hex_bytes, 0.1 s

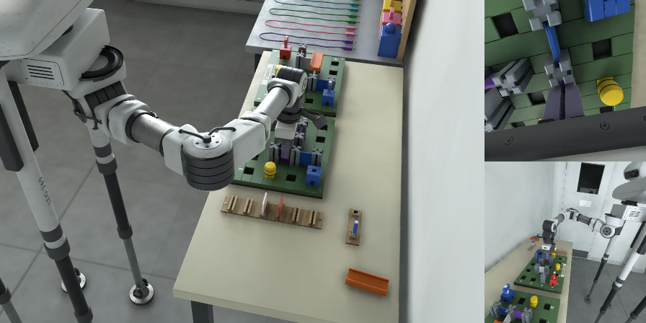R 114 934 1028, 0 100 0, -23 0 -97, 3. Base. Camera 1807, 0 69 73, 100 0 0

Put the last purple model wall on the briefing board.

800800800800800800DD6800800800
